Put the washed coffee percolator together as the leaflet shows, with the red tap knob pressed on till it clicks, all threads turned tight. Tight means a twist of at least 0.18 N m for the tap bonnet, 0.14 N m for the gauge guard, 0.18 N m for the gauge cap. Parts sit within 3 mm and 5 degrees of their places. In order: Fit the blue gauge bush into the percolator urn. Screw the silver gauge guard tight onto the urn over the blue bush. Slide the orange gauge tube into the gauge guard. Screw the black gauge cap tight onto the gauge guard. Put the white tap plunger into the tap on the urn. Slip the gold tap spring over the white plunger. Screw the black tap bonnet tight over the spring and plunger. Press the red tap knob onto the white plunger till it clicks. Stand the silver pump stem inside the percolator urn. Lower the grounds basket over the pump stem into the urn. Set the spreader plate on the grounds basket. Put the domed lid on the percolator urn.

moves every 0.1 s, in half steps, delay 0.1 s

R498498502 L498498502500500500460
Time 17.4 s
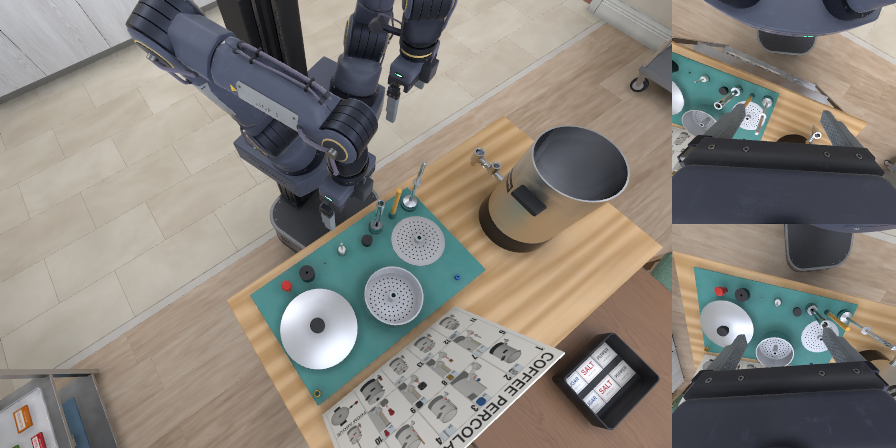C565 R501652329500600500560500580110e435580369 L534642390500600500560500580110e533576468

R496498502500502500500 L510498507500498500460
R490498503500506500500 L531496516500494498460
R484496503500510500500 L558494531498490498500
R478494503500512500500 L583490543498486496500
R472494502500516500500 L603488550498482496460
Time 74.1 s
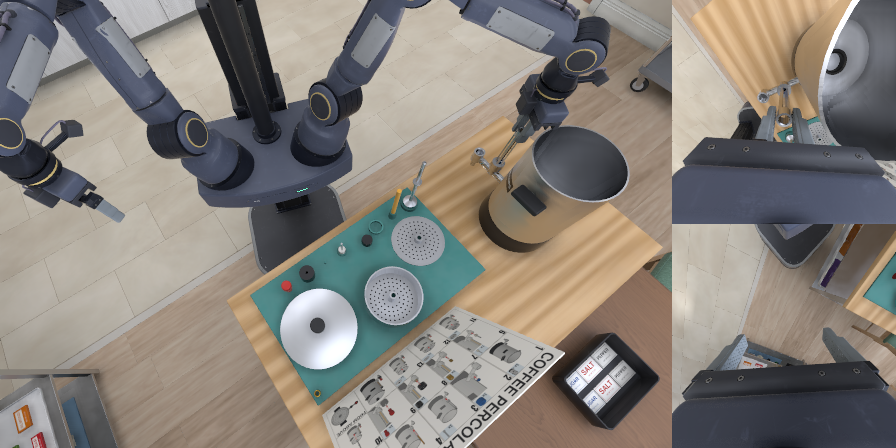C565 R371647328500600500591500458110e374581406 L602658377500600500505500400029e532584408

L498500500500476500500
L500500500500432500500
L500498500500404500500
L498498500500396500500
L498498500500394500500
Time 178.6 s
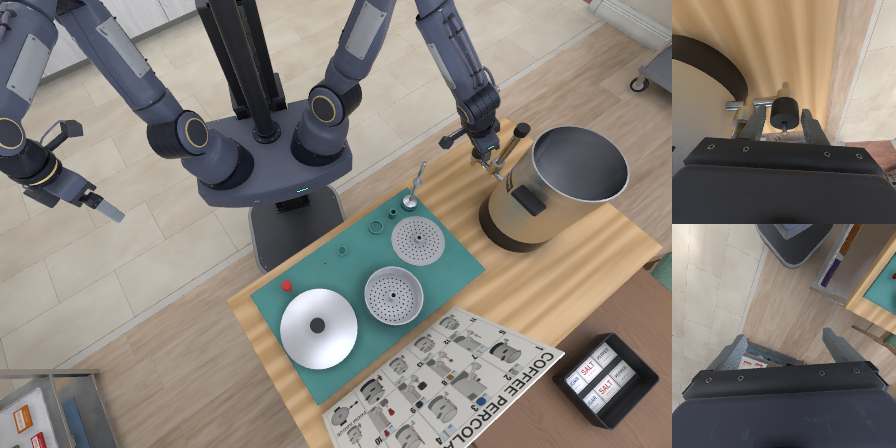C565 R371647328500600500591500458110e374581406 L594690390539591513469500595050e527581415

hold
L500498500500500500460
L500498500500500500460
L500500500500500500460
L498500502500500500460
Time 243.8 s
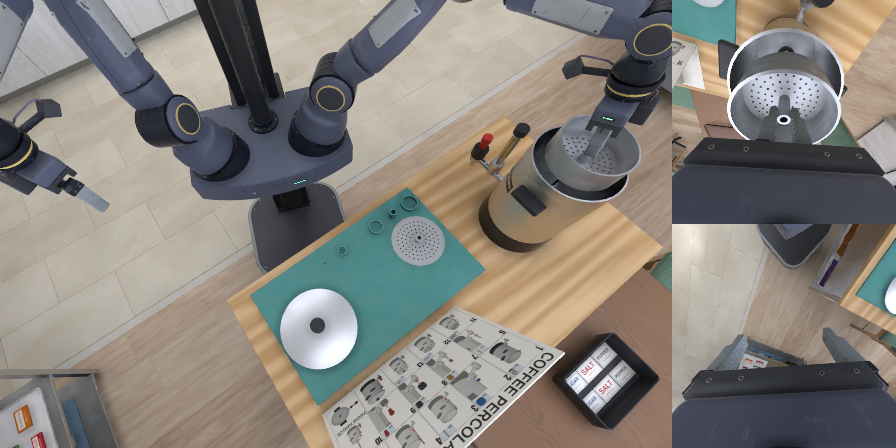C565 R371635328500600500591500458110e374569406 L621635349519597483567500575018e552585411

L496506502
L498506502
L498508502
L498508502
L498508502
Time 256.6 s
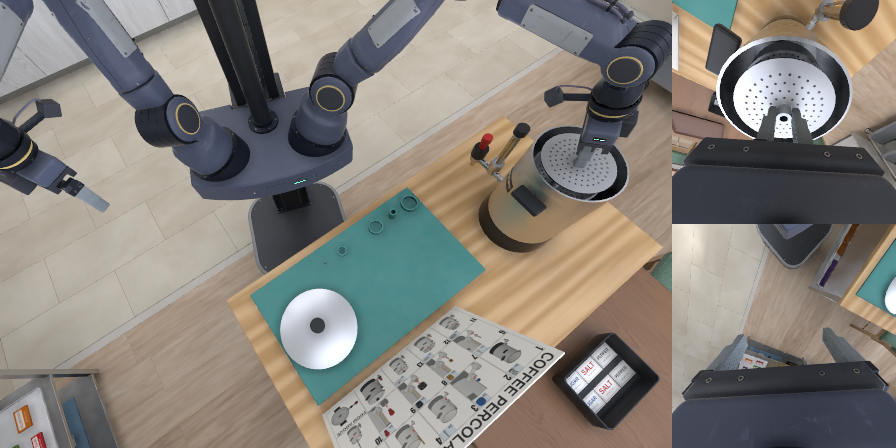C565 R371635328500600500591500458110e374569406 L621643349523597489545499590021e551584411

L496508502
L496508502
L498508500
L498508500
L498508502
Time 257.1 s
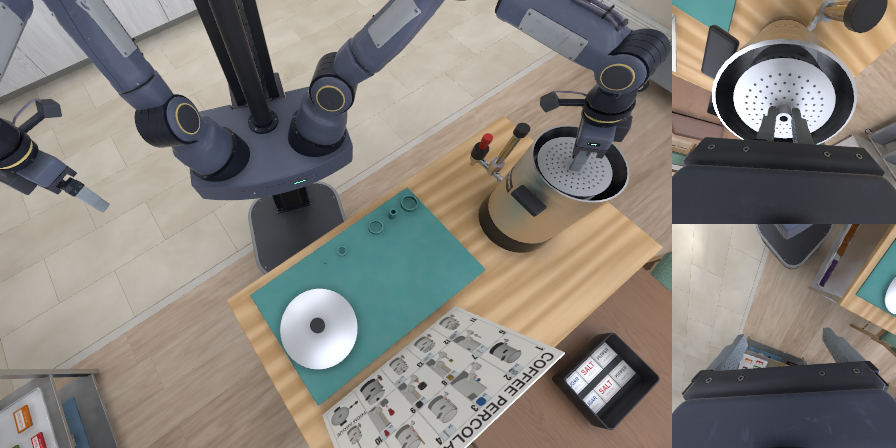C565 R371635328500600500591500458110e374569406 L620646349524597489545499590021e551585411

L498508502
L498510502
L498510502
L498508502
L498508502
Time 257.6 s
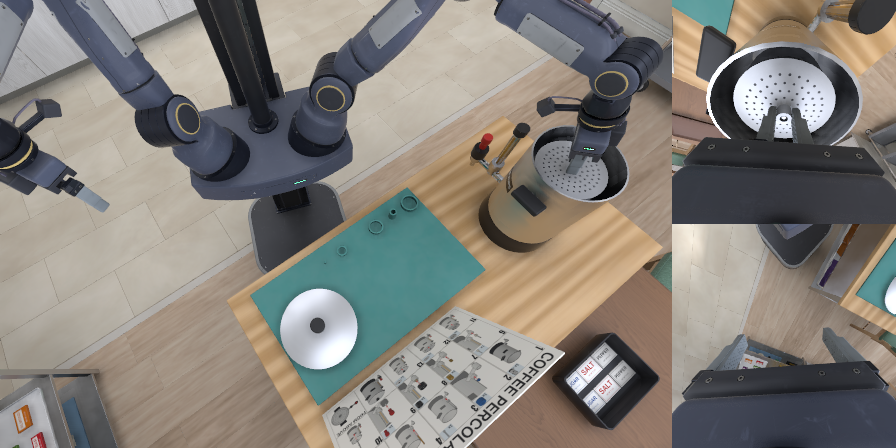C565 R371635328500600500591500458110e374569406 L620650349524597489545499590021e552585411

L498508502
L498508500
L498506500
hold
hold
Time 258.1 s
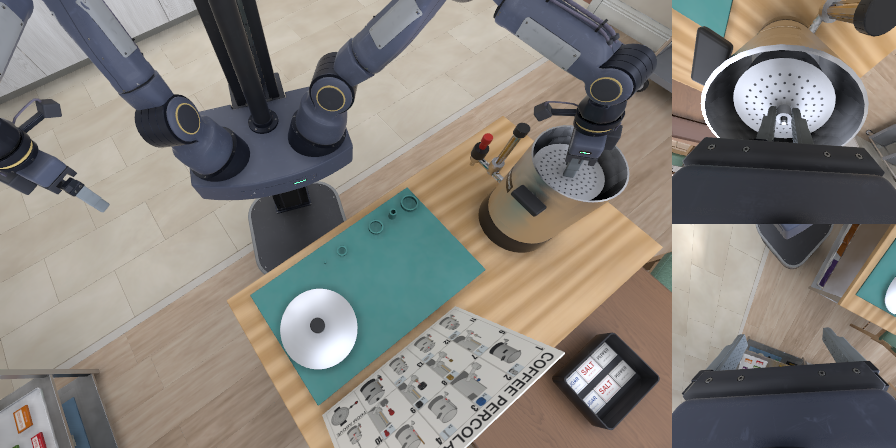C565 R371635328500600500591500458110e374569406 L621652349524597489544499590021e552586411

hold
L498498502498500500510
hold
hold
hold
hold
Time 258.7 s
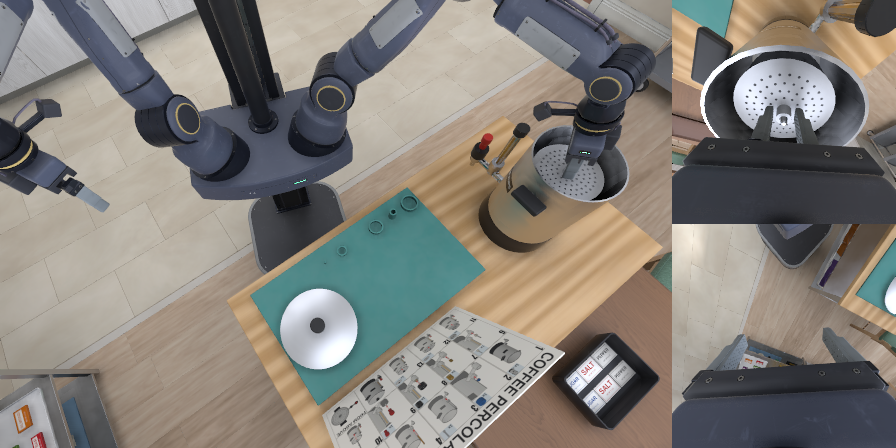C565 R371635328500600500591500458110e374569406 L621652349523596488545500590031e552585411

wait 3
L496476502500500500524
L496450502
L498416500
L492396496
L457418478500502500500
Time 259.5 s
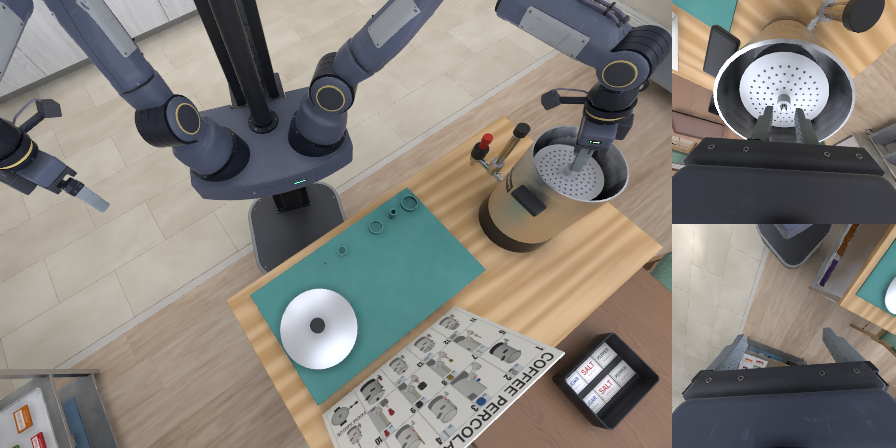C565 R371635328500600500591500458110e374569406 L620642349523596488544500590032e550584411

L419458459500504500500
L395500446500506500500e466474506
L389530444500506500500
L384544443500508500500
L384546441500508500500
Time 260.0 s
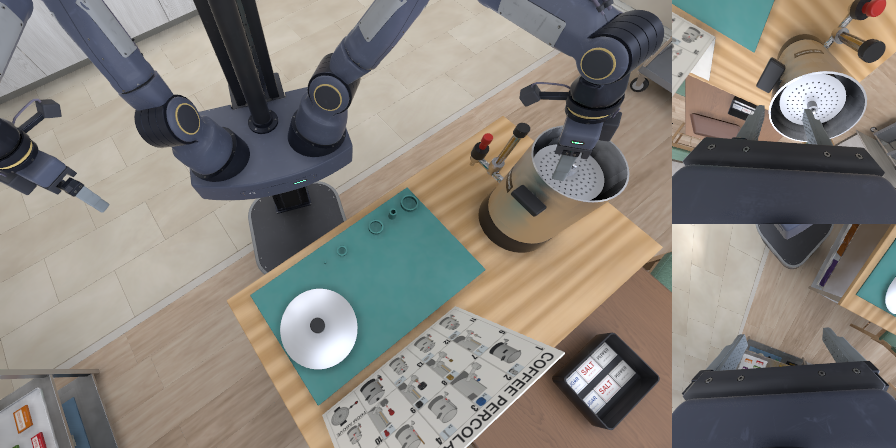C565 R371635328500600500591500458110e374569406 L603633340523596487547500588055e542578410

L386546441500506502500
L386544441500506502500
L388544442500506500500e510508471
L386544443500506500500e516514463
L386544443500506502500e515516451
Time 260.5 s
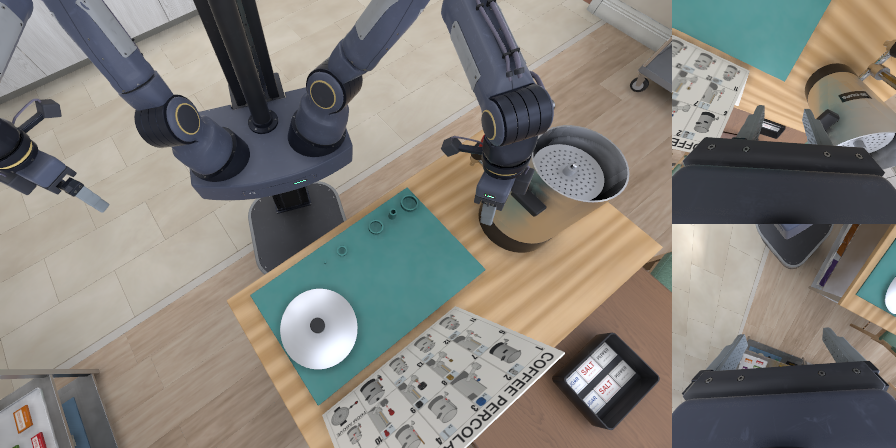C565 R371635328500600500591500458110e374569406 L569647322523596487553499585055e541577405

L388544442498508502500e513520441
L388544442498508500500e510522431
L388544442500506500500e503526422
L389544444500506500500e495530414
L386544443500506500500e487532409
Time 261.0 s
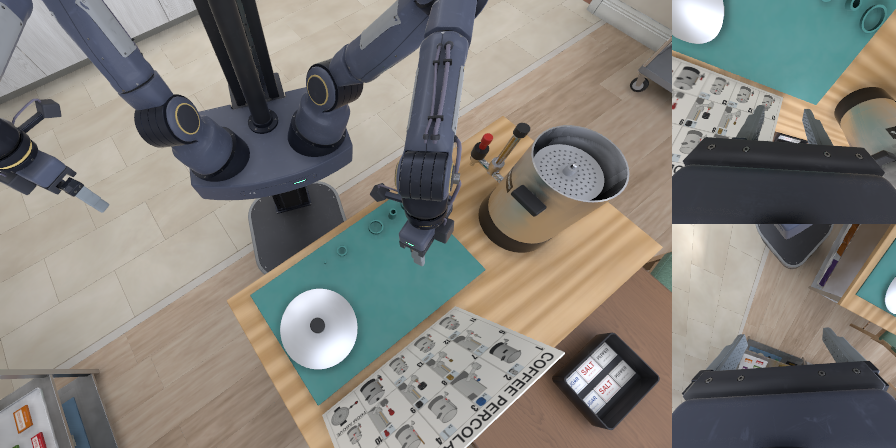C565 R371635328500600500591500458110e374569406 L541658307522597485558500582055e544583387

L388542442498506502500e477534407
L388544442498506502500e467536408
L386546443500508500500e456542404
L386544443500508500500e446544407
L391546444498506500500e437546416
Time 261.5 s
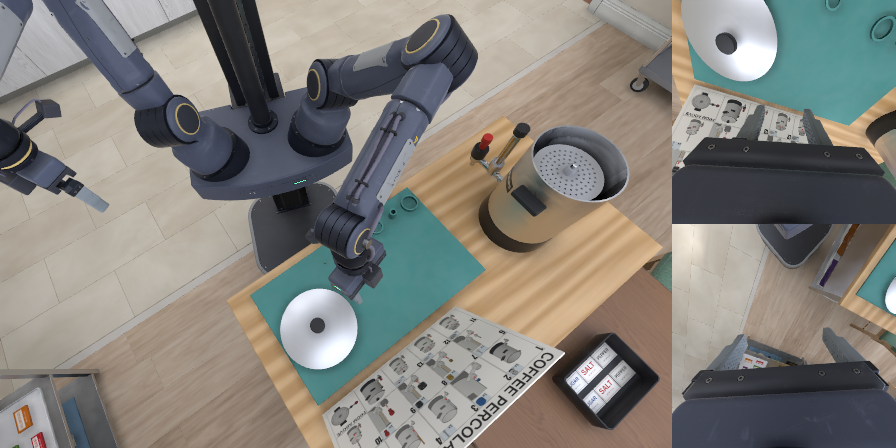C565 R371635328500600500591500458110e374569406 L507672289520597484563499578055e536593361

L395550446498506500500e431550422
L419558459e444548437
L442566471498504502500e459546450
L471560486e478536469
L492546496e493524484
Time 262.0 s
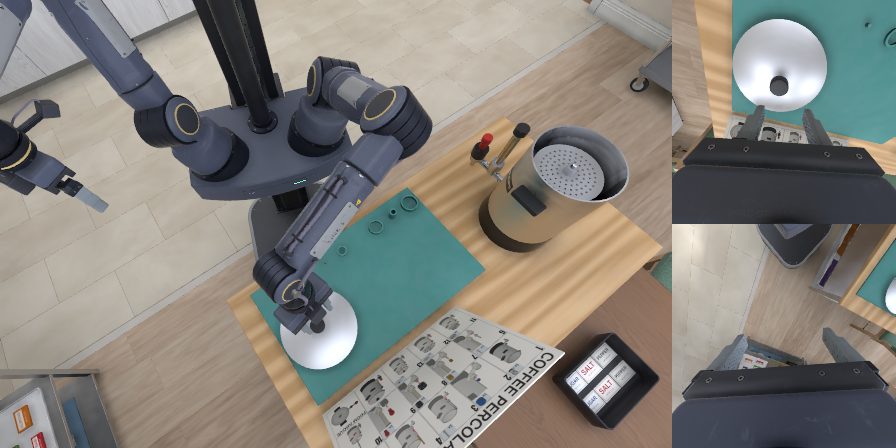C565 R371635328500600500591500458110e374568407 L483688276520597484566499575055e520606342

L498524500
L500506502
L502498502500500500500
hold
L502502502
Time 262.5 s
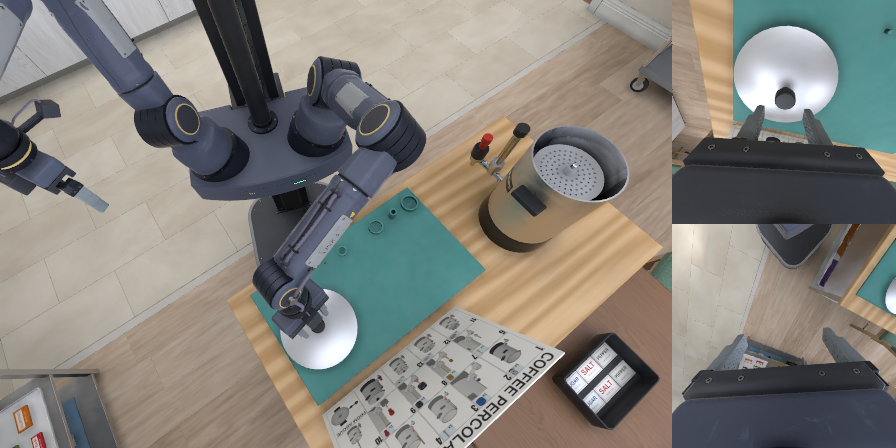C565 R371635328500600500591500458110e374569407 L481694275519597483567500575055e519609340

L502516502
L504528502
L504534504
L502534504
L502530502
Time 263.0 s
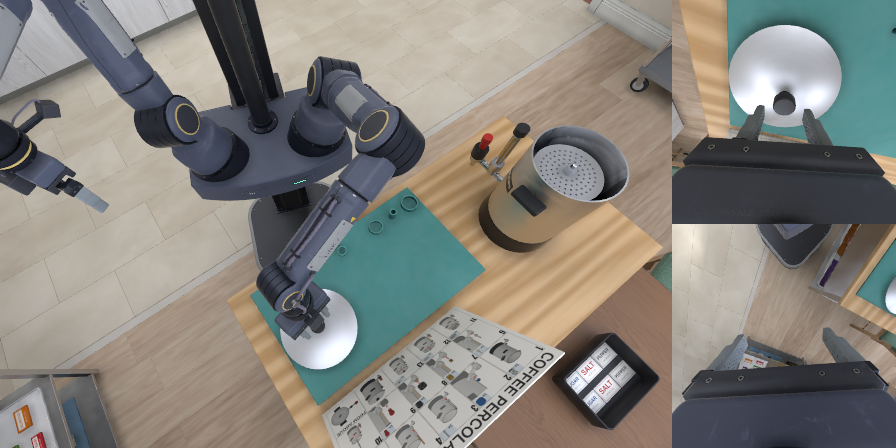C565 R371635328500600500591500458110e374569407 L482700275519597483567500575055e519611339

L502526502
L502514502
hold
L500498502
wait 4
L502498504
hold
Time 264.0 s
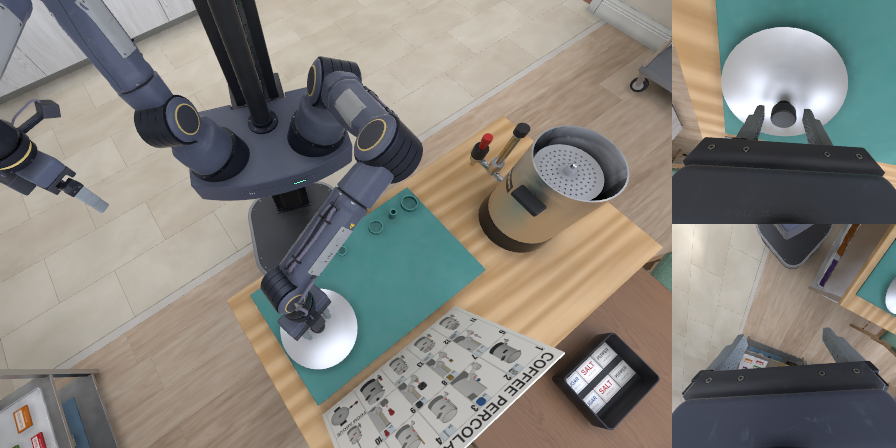C565 R371635328500600500591500458110e374569407 L482705275519597483567500575055e518614337

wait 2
L502498502500500500460
L502498502500500500460
L500500502500500500460
hold
L500498502500500500460
L502498502500500500463
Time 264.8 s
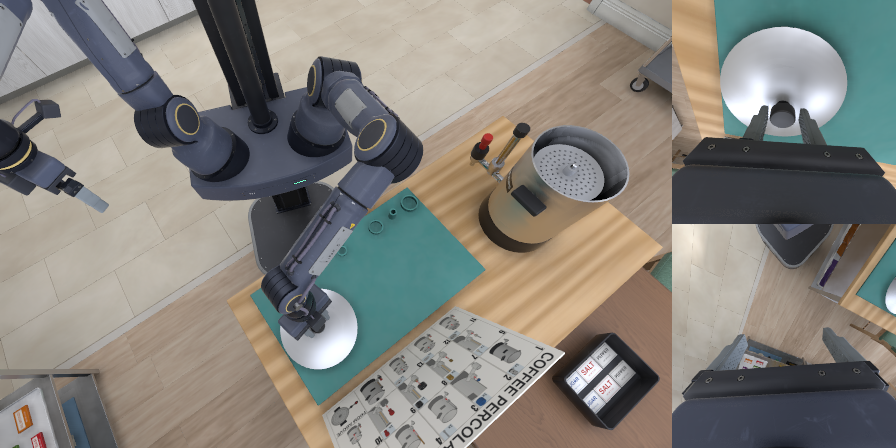C565 R371635328500600500591500458110e374569407 L482705275519597483567500575037e518614337

hold
hold
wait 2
L502476502e506494506
L504448502e507480512
L506414504e509460523
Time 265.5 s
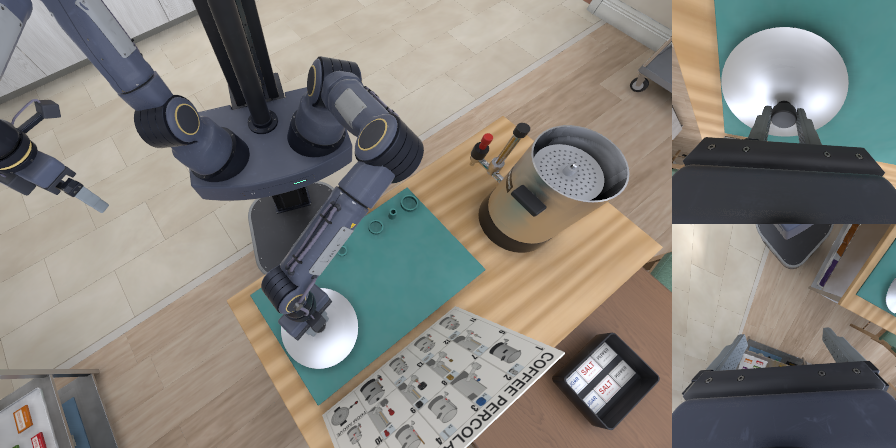C565 R371635328500600500591500458110e374569407 L482704275519597483567500575035e519613338

L513392509e514450531
L539388524e533442548
L570398538e550440565
L591412549e561444579
L599424554e559448585
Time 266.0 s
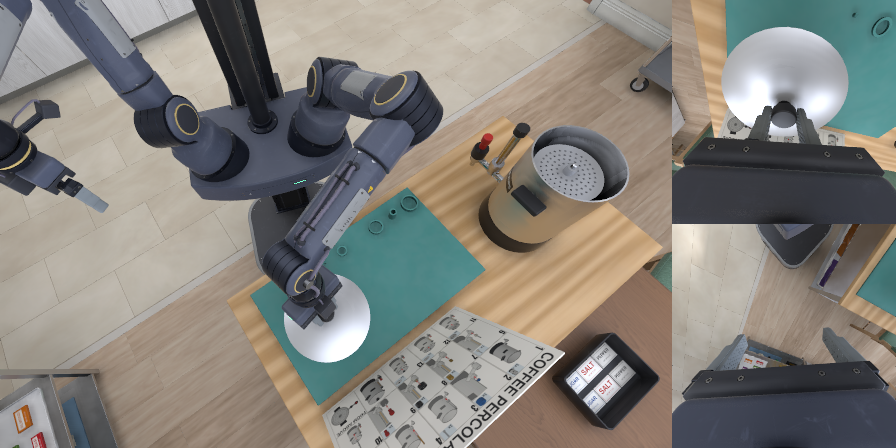C565 R371635328500600500591500458110e374569407 L491678280519597483567500574035e526599349

L604426558e553450591
L602426558e546456593
L601428556
L603428556
L605430556
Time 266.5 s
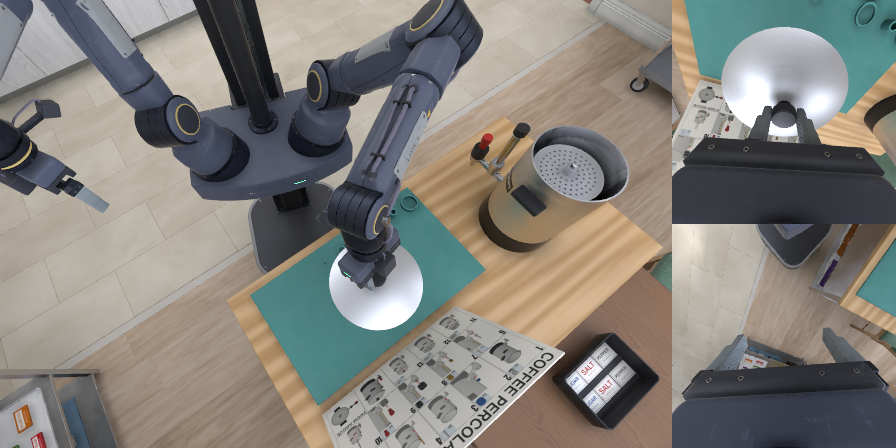C565 R371635328500600500591500458110e374569406 L518658294519597483567500574035e540586374

L608432558
L606436558e505474582
L606440558e500480574
L610446560
L610450562
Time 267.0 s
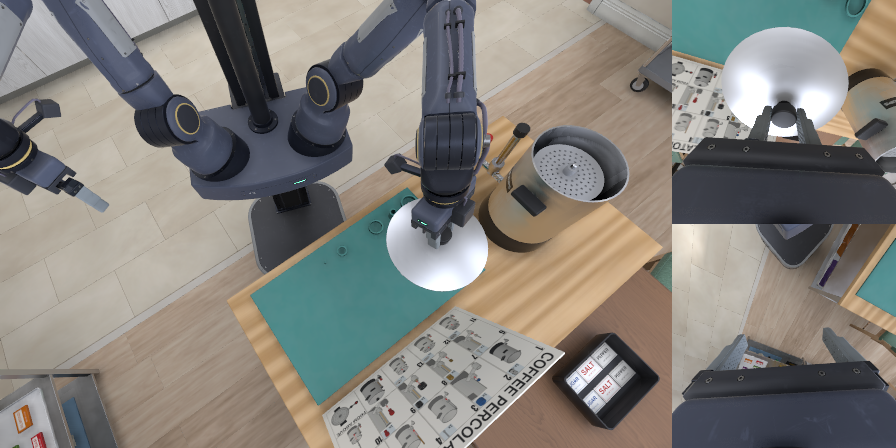C565 R371635328500600500591500458110e374568406 L547641309519597483567500574035e541578397

L610454562
L612458562
L614464561
L614468563e509506521
L616470565
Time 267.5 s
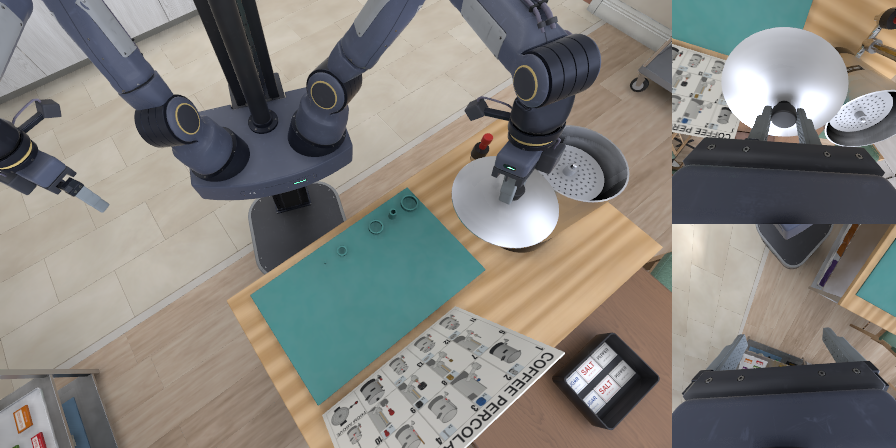C565 R371635328500600500591500458110e374569406 L577629325519597483567500574035e539575409

L616474563
L618474563
L616480563
L599502556498500498500
L581526547
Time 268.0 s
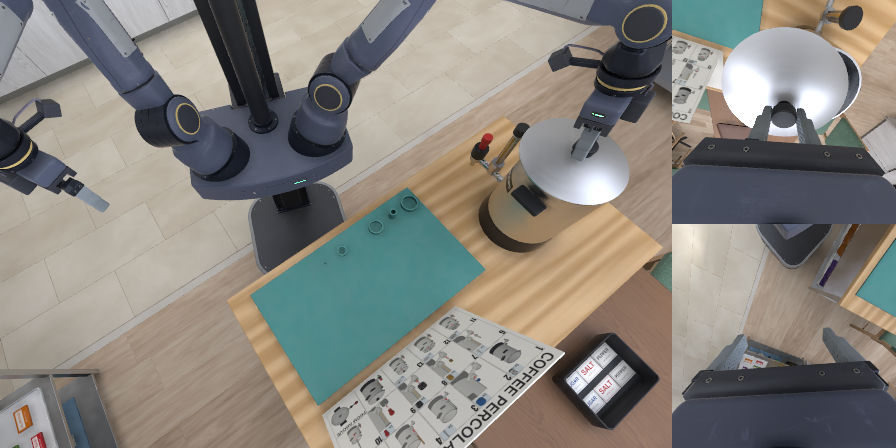C565 R371635328500600500591500458110e374569406 L610623342518597483567500574035e547581409

L548538529e527524508
L519538511e515512509
L500522502e502502506
hold
hold
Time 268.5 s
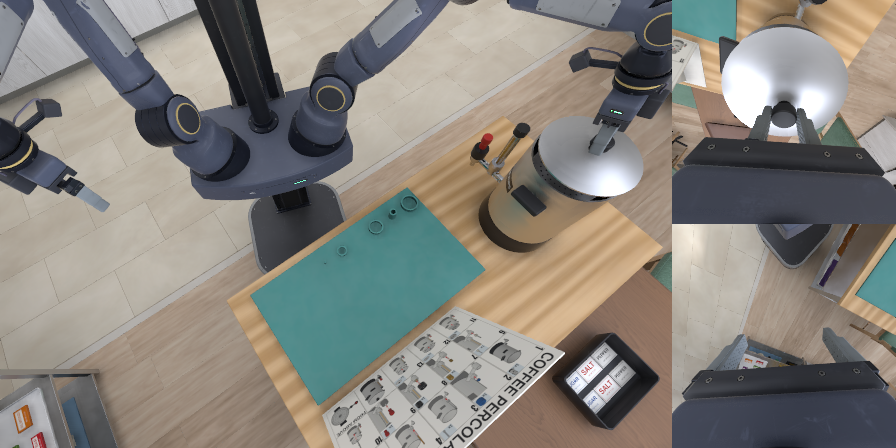C565 R372635328500600500591500458110e374569406 L622631349519597482567500574035e552586411

hold
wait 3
L496496500
hold
hold
L496496502
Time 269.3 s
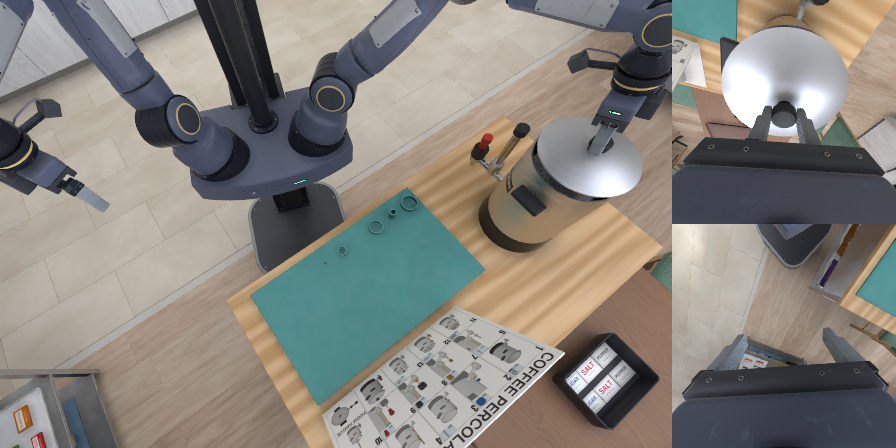C565 R371635328500600500591500458110e374569406 L621631349519597482567500574035e552586411

hold
L496498502
L496502502
L496504504
L496506504
L496506502
L498506502
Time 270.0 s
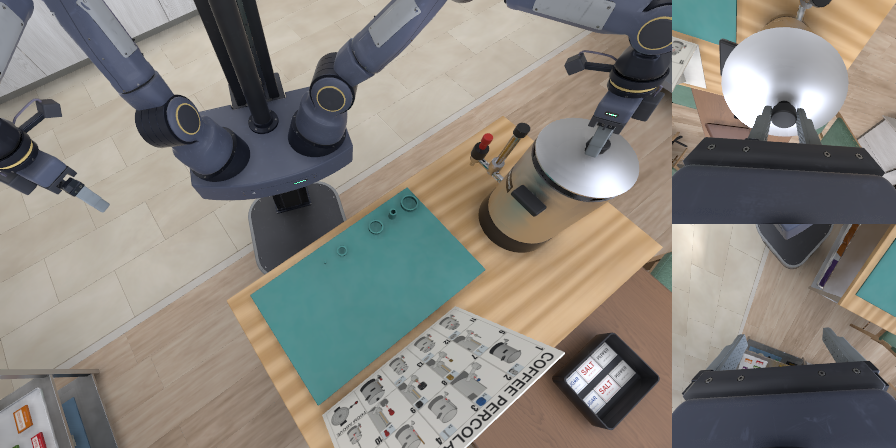C565 R371635328500600500591500458110e374569406 L621632349519597482567500574035e552585411

L498506502
L496508502
L496508500
L498506500
L498506502
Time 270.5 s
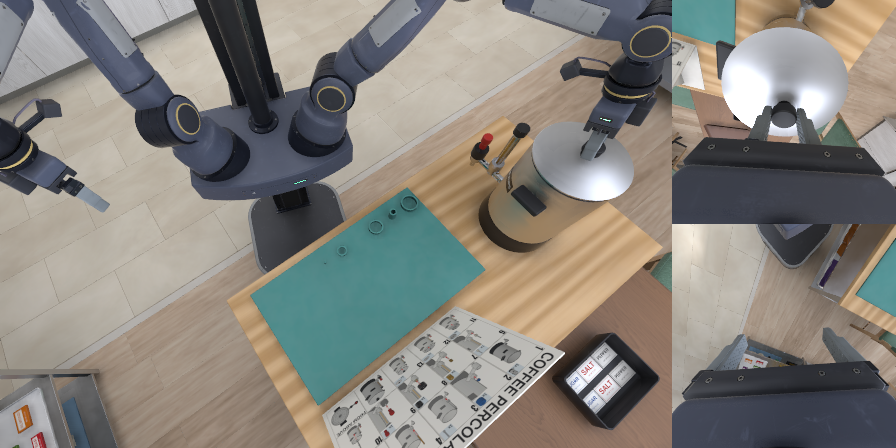C565 R371635328500600500591500458110e374569406 L621636349519597482567500574035e552585412

L496506502
L496504502
hold
L498496502500500500500
hold
hold
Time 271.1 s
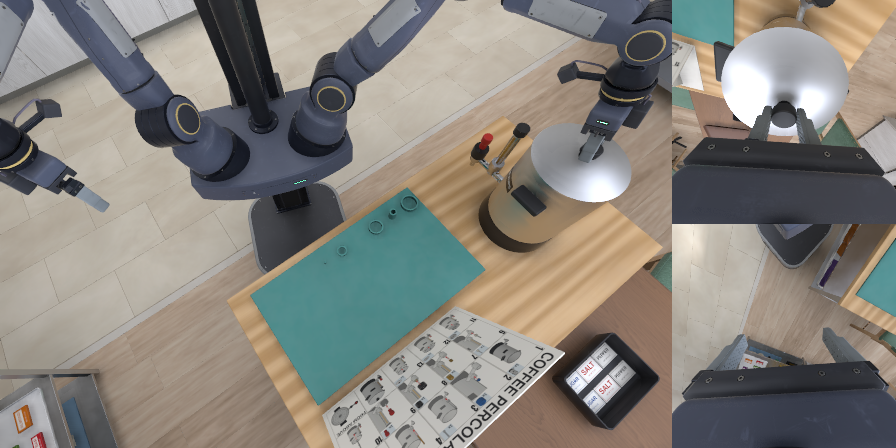C565 R371635328500600500591500458110e374569406 L621637349520596482567500574035e552585412

hold
hold
hold
L498498500500500500510
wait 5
L496478502500500500535
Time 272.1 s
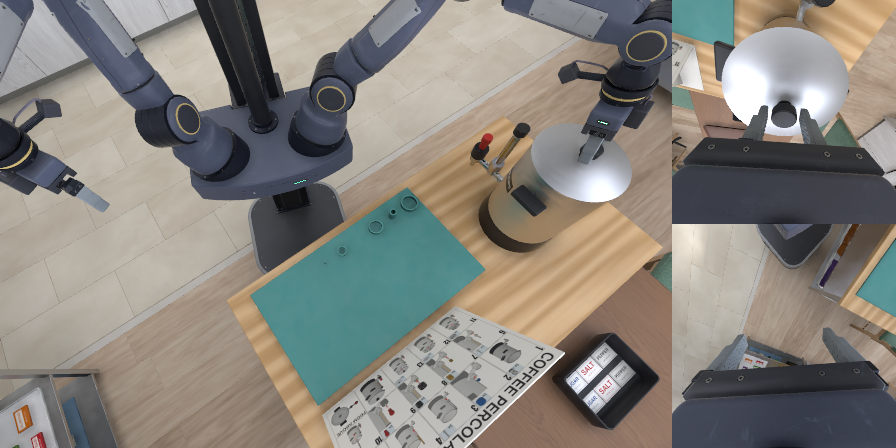C565 R371635328500600500591500458110e374569406 L621637349520597483567500574045e552585412

L494456504
L477442511
L455440523
L424452539
L399466550
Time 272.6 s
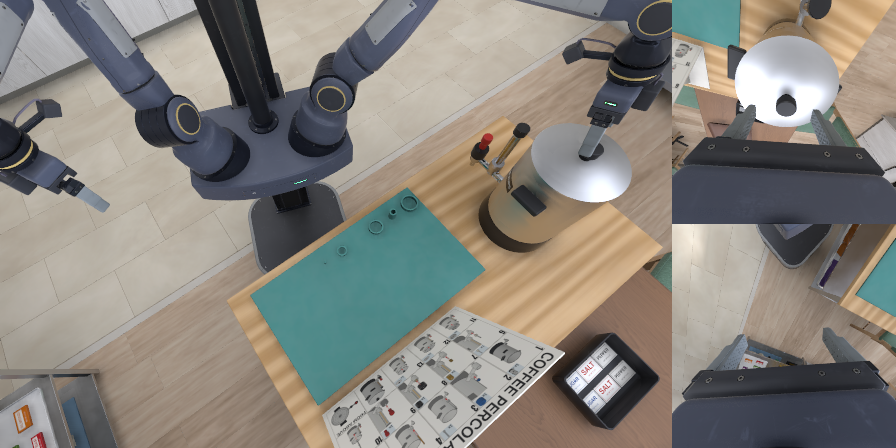C565 R372635328500600500591500458110e374569406 L618628350520596482567500574080e547581413

L393476552
L405480546
L430486534
L455490523500500502500
L479496511
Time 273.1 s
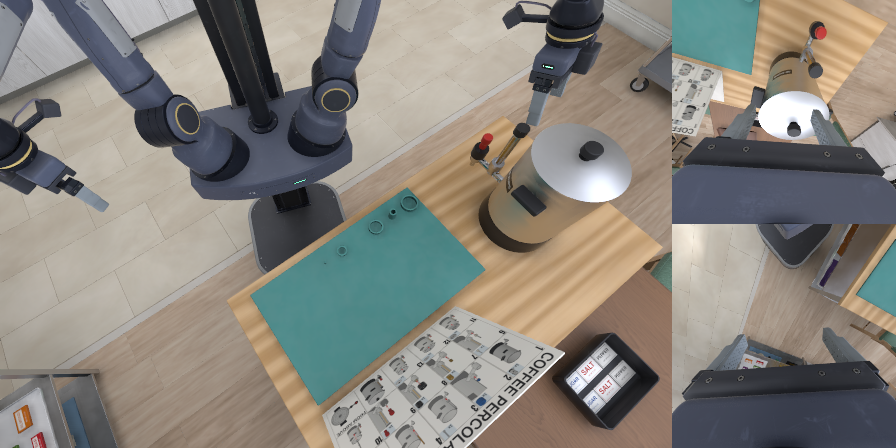C565 R371635328500600500591500458110e374569406 L592620363520596483567499575080e517566418

hold
hold
hold
hold
hold
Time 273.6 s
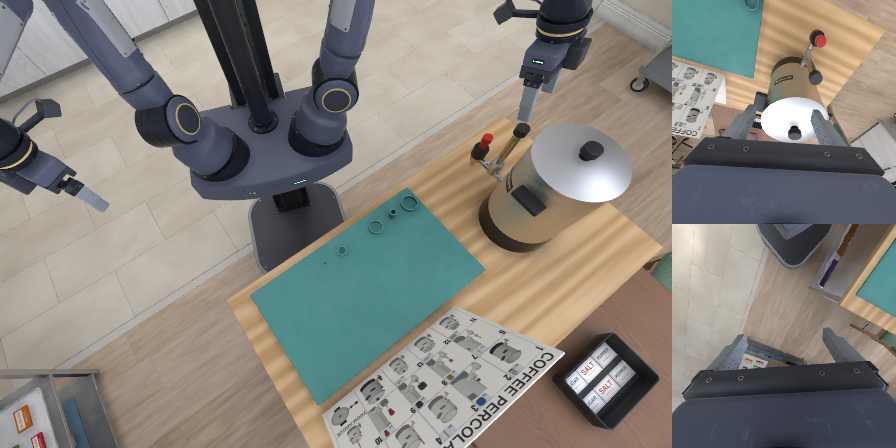C565 R371635328500600500591500458110e374569406 L589619364519597483567500575080e513565418

hold
L500500502
hold
hold
hold
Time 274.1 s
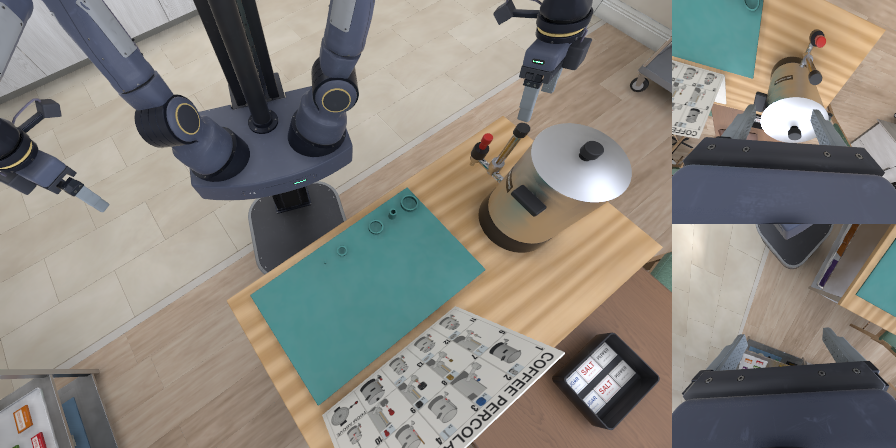C565 R371635328500600500591500458110e374569406 L589620364519597483567500574080e513565418

hold
hold
hold
hold
hold
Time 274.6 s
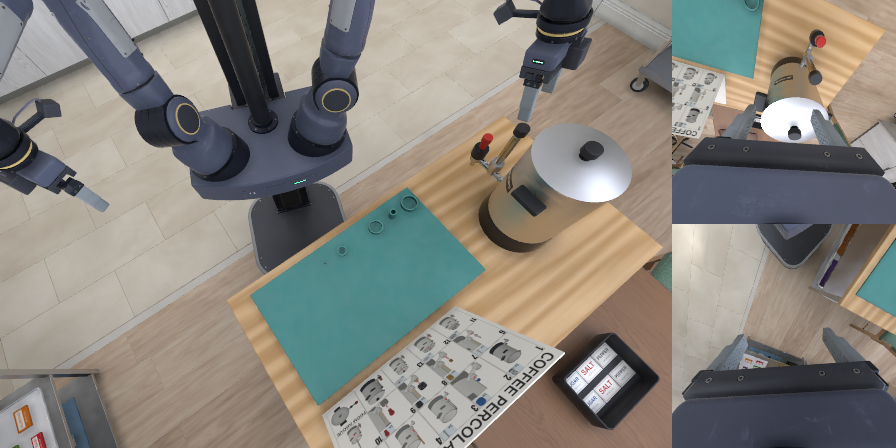C565 R371635328500600500591500458110e374569406 L589620364519597483567500574080e513565418

done
